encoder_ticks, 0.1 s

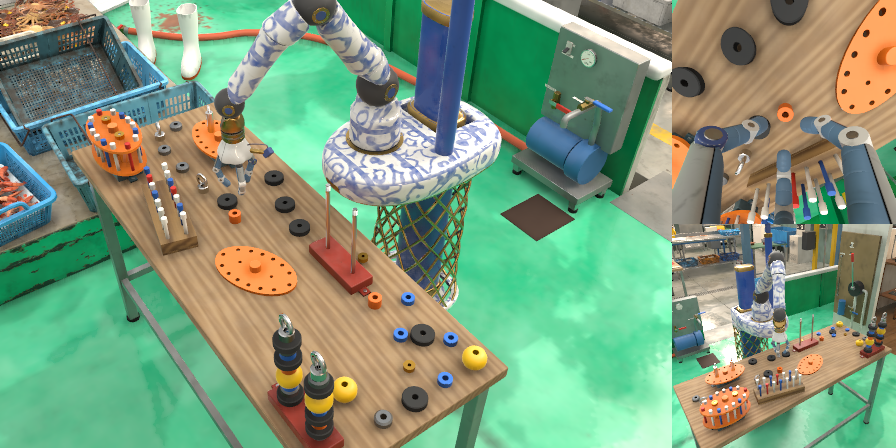R joints -6 30 -25 120 21 34 -47, 437 -102 134, -1 -1 -100, 97 25 -1, 44, tips 0 -30 147, 26 15 146, -26 15 147. Torso joints 578. Base. Camera 1091 1262 1326, -43 -61 -67, -82 58 1
1980,2387,1768,3416,2284,2438,1510,44,0,-30,147,26,15,146,-26,15,147,578,0,0,2048

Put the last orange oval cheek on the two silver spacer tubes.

1916,2409,1789,3402,2298,2423,1555,44,0,-30,147,26,15,146,-26,15,147,578,0,0,2048
